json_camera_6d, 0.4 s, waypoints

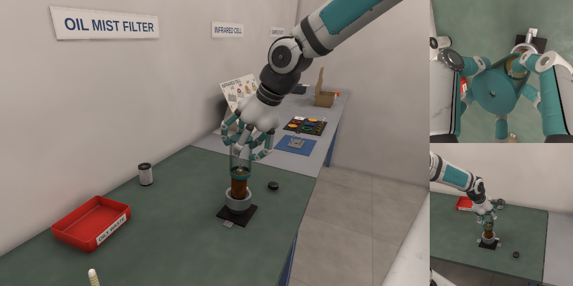R 70 8 640, -31 71 63, 14 69 -71, 57, tips 0 -36 145, 32 -11 145, 23 30 146, -20 29 145, -35 -11 146. Base. Camera 483, 1 -91 -40
{"arm": {"position": [0.070, 0.008, 0.640], "rotation": [0.940, 0.139, 0.313, 0.137, 0.686, -0.715], "gripper": 0.057, "thumb": [0.000, -0.036, 0.145], "index": [0.032, -0.011, 0.145], "middle": [0.023, 0.030, 0.146], "ring": [-0.020, 0.029, 0.145], "little": [-0.035, -0.011, 0.146]}, "base": [0.000, 0.000, 0.000]}

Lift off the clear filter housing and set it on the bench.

{"arm": {"position": [0.070, -0.052, 0.620], "rotation": [0.942, 0.142, 0.305, 0.128, 0.687, -0.716], "gripper": 0.042, "thumb": [0.000, -0.022, 0.140], "index": [0.016, -0.006, 0.138], "middle": [0.009, 0.013, 0.137], "ring": [-0.009, 0.013, 0.137], "little": [-0.015, -0.005, 0.137]}, "base": [0.000, 0.000, 0.000]}
